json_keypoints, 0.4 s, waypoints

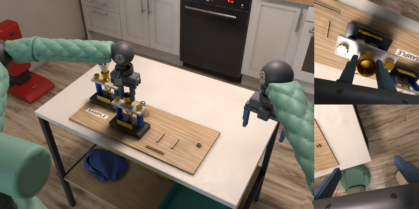R 719 -366 273, 0 0 -100, 0 -100 0, 110. L 688 186 176, 0 0 -100, -21 98 0, 37. Camera -62 -562 1013, 60 48 -64, 60 -80 -3
{"right": {"points": [719.0, -366.1, 393.1, 718.7, -301.2, 273.0, 718.7, -431.2, 273.1]}, "left": {"points": [688.0, 186.2, 296.1, 681.5, 213.8, 176.1, 693.5, 158.4, 176.1]}}

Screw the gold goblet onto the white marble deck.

{"right": {"points": [719.1, -365.9, 393.3, 718.8, -301.0, 273.2, 718.8, -431.0, 273.4]}, "left": {"points": [688.2, 185.5, 295.7, 706.8, 213.2, 175.7, 668.6, 158.6, 175.7]}}
